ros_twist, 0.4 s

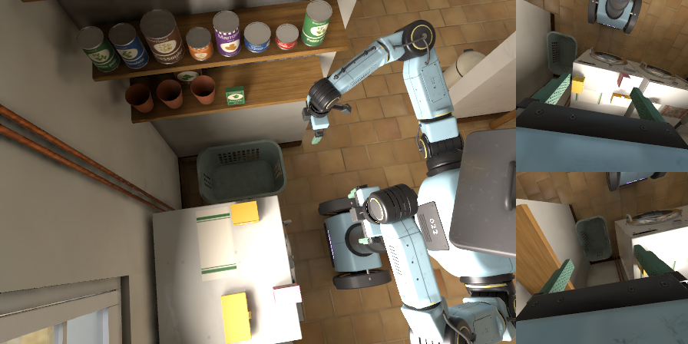R 379 -403 384, 0 0 -100, 0 100 0, 110. L 353 -52 551, 0 0 -100, 0 100 0, 110. Camera 639 10 1355, -5 -27 -96, -99 15 1

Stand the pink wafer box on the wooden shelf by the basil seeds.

right_twist: {linear: {x: 0.000, y: 0.000, z: -0.079}, angular: {x: 0.00, y: 0.00, z: 0.00}}
right_gripper: {position: 0.110}
left_twist: {linear: {x: 0.000, y: 0.000, z: -0.002}, angular: {x: 0.00, y: 0.00, z: 0.00}}
left_gripper: {position: 0.110}
